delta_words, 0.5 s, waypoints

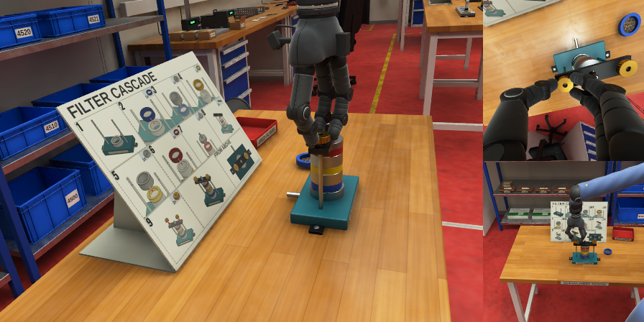R 105 241 634, 0 100 0, 64 0 77, 21, tips 0 -22 176, 15 21 178, -15 23 178. Base. Camera 1254, -4 41 91, 100 9 0

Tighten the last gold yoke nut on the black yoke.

R right 1 down 1 away 1 cw 57 close 15t500508497i500494498m500492498 B500500500
